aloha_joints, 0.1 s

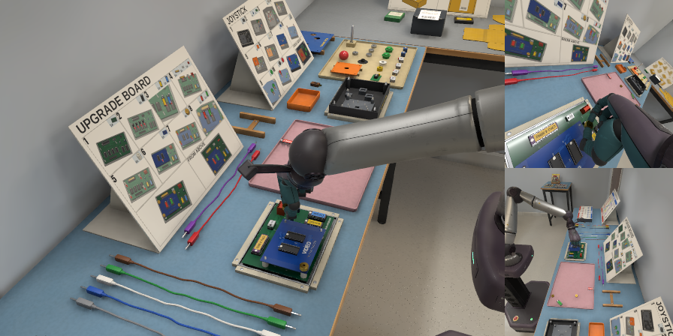R joints -75 42 -62 96 -1 56 84, 512 154 70, 0 0 -100, 50 -87 0, 3, tips 18 33 106, 19 59 108, 6 45 63, -10 42 56, -22 42 51. Torso joints 596. Base. Camera 276 859 693, 33 -75 -57, -92 -39 -3
[-1.314, 0.725, -1.076, 1.672, -0.023, 0.977, 1.461, 0.04, 0.018, 0.033, 0.106, 0.019, 0.059, 0.108, 0.006, 0.045, 0.063, -0.010, 0.042, 0.056, -0.022, 0.042, 0.051, 0.596, 0.000, 0.000, 0.000]

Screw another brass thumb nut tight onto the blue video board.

[-1.321, 0.819, -1.015, 1.515, 0.030, 1.090, 1.532, 0.00, 0.018, 0.036, 0.104, 0.019, 0.054, 0.106, 0.006, 0.044, 0.063, -0.011, 0.042, 0.056, -0.022, 0.042, 0.051, 0.596, 0.000, 0.000, 0.000]
